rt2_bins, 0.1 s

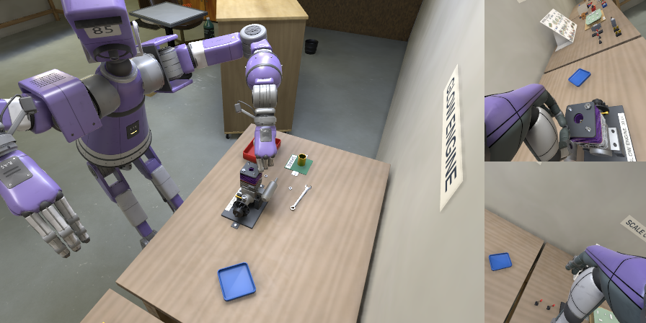R 447 -381 385, 0 0 -100, 100 0 0, 96, tips 15 -12 123, 21 106 124, 4 106 125, -13 107 122. L 510 131 158, 0 1 -100, -65 76 1, 0, tips 17 -36 105, 19 -56 108, 6 -44 65, -10 -41 57. Base. Camera 876 -425 796, -46 58 -68, 79 61 -1

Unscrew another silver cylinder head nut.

0 128 128 128 128 128 128 0 128 128 128 128 128 128 128 128 128 128 128 128 127 128 128 128 129 160 255 128 128 128 128 128 128 128 128 128 128 128 128 128 128 128
